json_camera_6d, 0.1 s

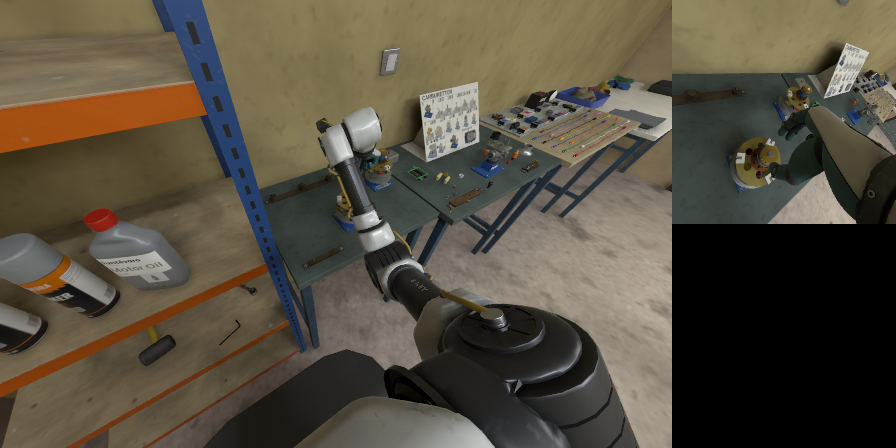R 61 -153 703, -10 66 74, 35 -68 65, 44, tips 15 17 124, 24 76 125, 6 77 125, -10 40 66, -21 39 60. Base. Head -31 46. Camera 611, 1 -68 -73
{"arm": {"position": [0.061, -0.153, 0.703], "rotation": [-0.930, -0.330, 0.162, 0.353, -0.675, 0.648], "gripper": 0.044, "thumb": [0.015, 0.017, 0.124], "index": [0.024, 0.076, 0.125], "middle": [0.006, 0.077, 0.125], "ring": [-0.010, 0.040, 0.066], "little": [-0.021, 0.039, 0.060]}, "base": [0.000, 0.000, 0.000], "head": [-0.549, 0.798]}

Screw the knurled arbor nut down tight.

{"arm": {"position": [0.089, -0.171, 0.689], "rotation": [-0.980, -0.199, -0.017, 0.132, -0.710, 0.692], "gripper": 0.044, "thumb": [0.015, 0.017, 0.124], "index": [0.024, 0.076, 0.125], "middle": [0.006, 0.077, 0.125], "ring": [-0.010, 0.040, 0.066], "little": [-0.021, 0.039, 0.060]}, "base": [0.000, 0.000, 0.000], "head": [-0.548, 0.798]}
